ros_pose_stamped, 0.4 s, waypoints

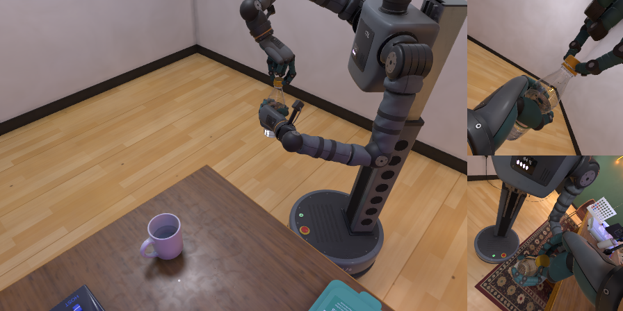R 352 19 250, 1 -1 -100, -85 52 -1, 21, tips 11 28 124, 26 61 125, 6 67 126, -10 43 56, -22 42 51. L 344 -6 135, -39 -89 -22, -90 42 -10, 26, tips 15 -24 122, 21 -68 125, 4 -62 124, -13 -68 121, -27 -76 109. Camera 522 954 769, -2 -74 -67, -100 3 0
right_pose: {position: {x: 0.3517, y: 0.0189, z: 0.2497}, orientation: {x: -0.488, y: 0.873, z: -0.005, w: 0.001}}
right_gripper: {position: 0.0213}
right_thumb: {thumb_x: 0.0110, thumb_y: 0.0276, thumb_z: 0.1240}
right_index: {index_x: 0.0257, index_y: 0.0612, index_z: 0.1253}
right_middle: {middle_x: 0.0065, middle_y: 0.0666, middle_z: 0.1256}
right_ring: {ring_x: -0.0101, ring_y: 0.0430, ring_z: 0.0559}
right_little: {little_x: -0.0219, little_y: 0.0417, little_z: 0.0510}
left_pose: {position: {x: 0.3438, y: -0.0061, z: 0.1349}, orientation: {x: 0.391, y: -0.675, z: 0.368, w: 0.505}}
left_gripper: {position: 0.0256}
left_thumb: {thumb_x: 0.0146, thumb_y: -0.0244, thumb_z: 0.1223}
left_index: {index_x: 0.0208, index_y: -0.0679, index_z: 0.1246}
left_middle: {middle_x: 0.0038, middle_y: -0.0620, middle_z: 0.1242}
left_ring: {ring_x: -0.0126, ring_y: -0.0678, ring_z: 0.1207}
left_little: {little_x: -0.0274, little_y: -0.0759, little_z: 0.1092}

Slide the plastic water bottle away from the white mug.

right_pose: {position: {x: 0.3515, y: 0.0194, z: 0.2508}, orientation: {x: -0.398, y: 0.918, z: -0.002, w: 0.002}}
right_gripper: {position: 0.0061}
right_thumb: {thumb_x: 0.0232, thumb_y: 0.0628, thumb_z: 0.1088}
right_index: {index_x: 0.0213, index_y: 0.0445, index_z: 0.1186}
right_middle: {middle_x: 0.0048, middle_y: 0.0470, middle_z: 0.1156}
right_ring: {ring_x: -0.0102, ring_y: 0.0433, ring_z: 0.0557}
right_little: {little_x: -0.0215, little_y: 0.0417, little_z: 0.0510}
left_pose: {position: {x: 0.3438, y: -0.0064, z: 0.1344}, orientation: {x: 0.393, y: -0.676, z: 0.368, w: 0.503}}
left_gripper: {position: 0.0109}
left_thumb: {thumb_x: 0.0159, thumb_y: -0.0503, thumb_z: 0.1154}
left_index: {index_x: 0.0207, index_y: -0.0540, index_z: 0.1216}
left_middle: {middle_x: 0.0043, middle_y: -0.0558, middle_z: 0.1212}
left_ring: {ring_x: -0.0123, ring_y: -0.0630, ring_z: 0.1191}
left_little: {little_x: -0.0268, little_y: -0.0732, little_z: 0.1092}
